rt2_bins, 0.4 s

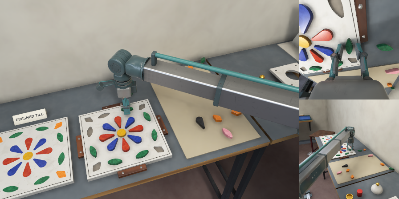R 765 557 32, 0 0 -100, 92 -39 0, 36. Base. Camera 69 776 780, 65 -30 -70, -46 -89 -4

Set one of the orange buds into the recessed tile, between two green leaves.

0 128 127 138 128 128 128 159 128 128 128
